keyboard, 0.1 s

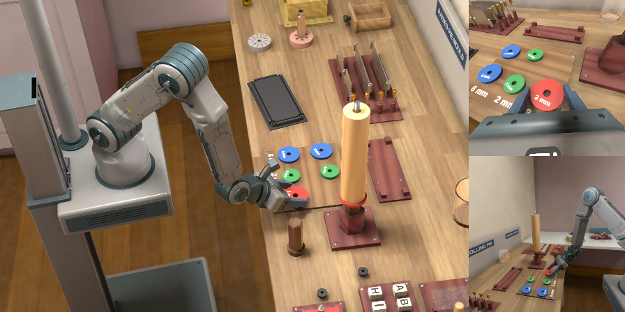R 46 1485 1357, 69 60 40, 50 1 -87, 65. Base. Camera 1520, -5 70 71, 100 8 0

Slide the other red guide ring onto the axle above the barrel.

> d1 r15 s2 x10
